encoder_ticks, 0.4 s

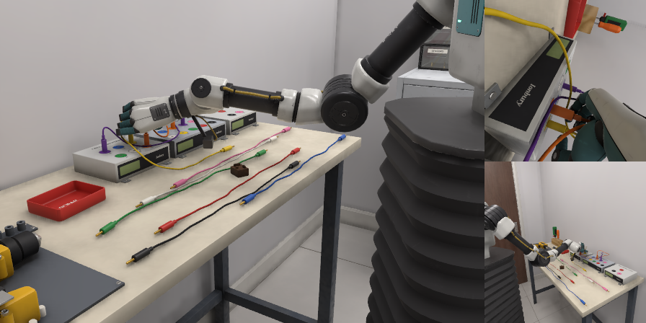R joints 30 19 70 40 -28 -98, 693 -408 74, 76 -52 -39, 58 81 4, 12, tips 18 27 106, 17 65 108, 6 43 74, -10 41 64, -22 39 59. Torso joints 362. Base. Camera 364 706 390, 4 -94 -33, -100 -4 -1
2384,2268,2840,2507,1733,934,12,18,27,106,17,65,108,6,43,74,-10,41,64,-22,39,59,362,0,0,2048

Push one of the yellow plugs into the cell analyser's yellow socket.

2370,2244,2894,2319,1714,1132,11,18,28,107,17,65,108,6,44,75,-10,40,66,-21,39,59,362,0,0,2048
